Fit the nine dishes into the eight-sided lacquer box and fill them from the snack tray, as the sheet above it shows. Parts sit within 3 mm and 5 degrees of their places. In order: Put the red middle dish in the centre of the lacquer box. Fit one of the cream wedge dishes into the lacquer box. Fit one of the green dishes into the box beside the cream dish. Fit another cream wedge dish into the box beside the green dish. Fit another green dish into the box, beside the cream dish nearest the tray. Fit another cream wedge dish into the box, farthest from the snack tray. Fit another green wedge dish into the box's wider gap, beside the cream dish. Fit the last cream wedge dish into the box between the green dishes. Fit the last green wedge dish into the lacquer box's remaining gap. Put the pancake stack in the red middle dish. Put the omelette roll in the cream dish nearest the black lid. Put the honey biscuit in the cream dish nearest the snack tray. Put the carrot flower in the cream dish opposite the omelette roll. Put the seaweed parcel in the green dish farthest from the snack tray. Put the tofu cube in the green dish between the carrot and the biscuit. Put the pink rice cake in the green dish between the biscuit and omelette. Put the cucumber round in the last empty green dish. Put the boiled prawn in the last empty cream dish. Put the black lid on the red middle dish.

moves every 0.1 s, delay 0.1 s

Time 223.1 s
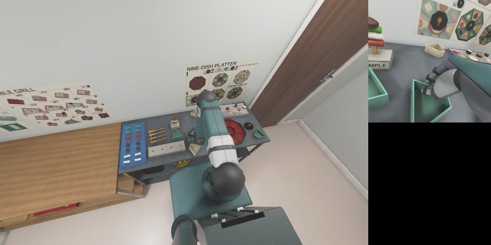C555 R519742384461589523538493592001t515538625i521555625m504555625e530611354

Rt501512496i500494497m500497498
Rt502522490i499487494m500493496
Rt503529485i499483491m501490494
R500498500t503527486m501490495
R500496500t504527487i500482491
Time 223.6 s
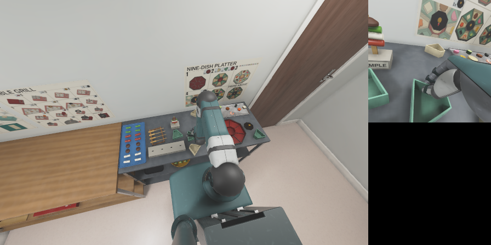C555 R519742384461589523538493592000t514541624i517553625m504554624e530611354

R500493500
R500492500500501501500
R500494500
hold
Ri497484492
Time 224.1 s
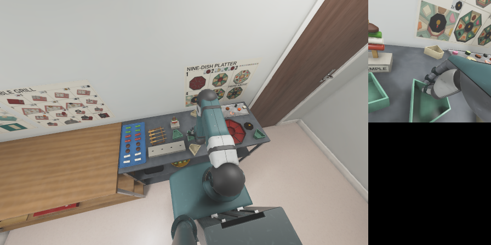C555 R519739384461589523539493592000t516541624i523552624m505554625e530608353

hold
hold
R500492500
R500483500
R502474500
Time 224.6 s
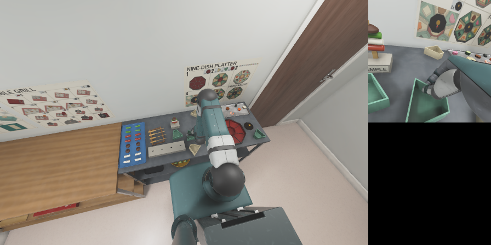C555 R519738384461589523539493592000t514541624i517553624m505553624e530607353

R507470502500501500500i503482492m500492496
R525475508499506500500
R546484515498511500500
R560493519498515500500
R565498520498516501500
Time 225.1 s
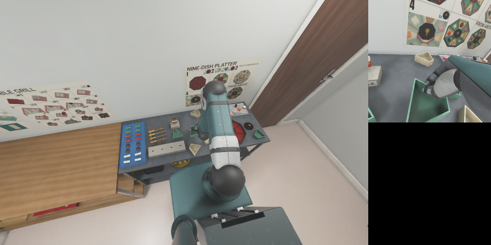C555 R532725389464589526549494587000t515541624i518553625m504553624e542593351

R566501520498516501500
R567501519499515501500
R568501519499515502500
R569501518499515502500
R567501517499515503500
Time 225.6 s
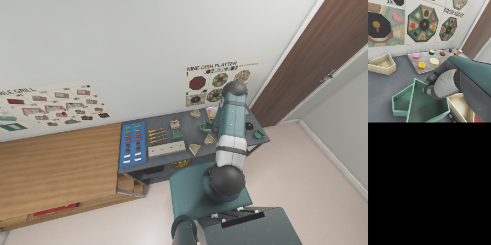C555 R562726398469589533569498572000t515541624i518553625m504553624e558593349

R563501516499514503500
R554501513499512503500
R542500509500509502500
R525500504
hold
